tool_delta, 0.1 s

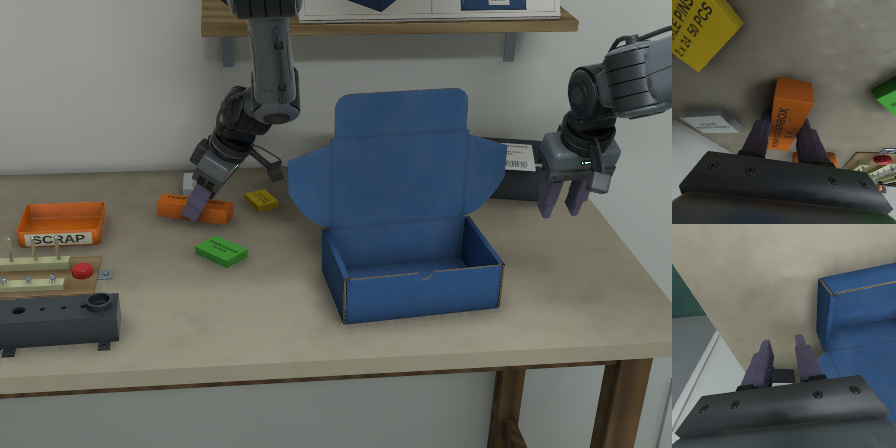R 329 595 1192, -7 94 34, -98 0 -21, 32. L -223 725 1423, -45 88 12, -25 0 -97, 37. Base. Camera 746, 1 47 88, 100 -2 0

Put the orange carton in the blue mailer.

R501500500 L498512485503500506497 B500500500
